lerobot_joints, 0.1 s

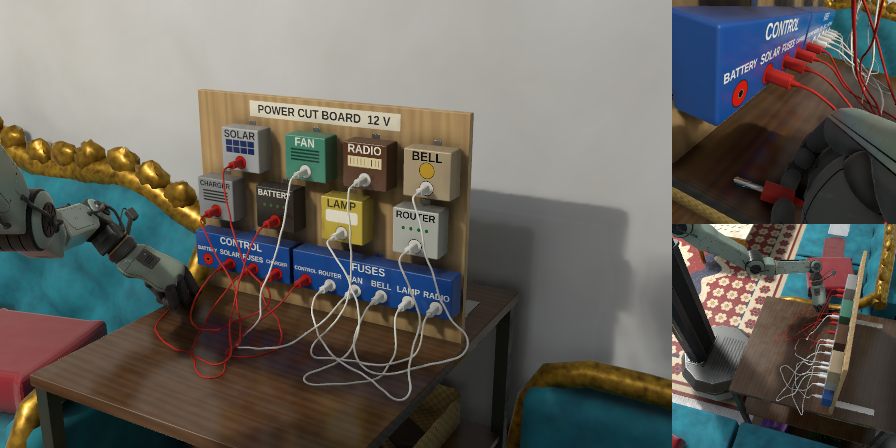R joints -30 38 41 -45 -82 130, 721 180 -2, 38 0 -93, 8 -100 4, 0, tips 23 42 128, 25 70 130, 8 53 82, -13 49 73. Torso joints 645. Base. Camera -471 -949 694, 81 50 -31, 52 -85 -1
{"j1.pos": -29.8, "j2.pos": 38.0, "j3.pos": 40.7, "j4.pos": -44.8, "j5.pos": -81.6, "j6.pos": 130.3, "grip.pos": 0, "thumb_x.pos": 22.6, "thumb_y.pos": 42.3, "thumb_z.pos": 128.0, "index_x.pos": 24.9, "index_y.pos": 69.8, "index_z.pos": 130.5, "middle_x.pos": 8.1, "middle_y.pos": 52.5, "middle_z.pos": 82.2, "ring_x.pos": -13.4, "ring_y.pos": 48.5, "ring_z.pos": 73.4, "t1.pos": 645.2, "forward.pos": 0.0, "left.pos": 0.0, "turn_left.pos": 0.0}

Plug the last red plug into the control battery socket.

{"j1.pos": -29.8, "j2.pos": 37.7, "j3.pos": 41.7, "j4.pos": -44.7, "j5.pos": -82.1, "j6.pos": 129.8, "grip.pos": 0, "thumb_x.pos": 23.6, "thumb_y.pos": 50.3, "thumb_z.pos": 124.0, "index_x.pos": 25.9, "index_y.pos": 60.8, "index_z.pos": 125.5, "middle_x.pos": 8.1, "middle_y.pos": 52.5, "middle_z.pos": 78.2, "ring_x.pos": -13.4, "ring_y.pos": 49.6, "ring_z.pos": 71.1, "t1.pos": 645.2, "forward.pos": 0.0, "left.pos": 0.0, "turn_left.pos": 0.0}
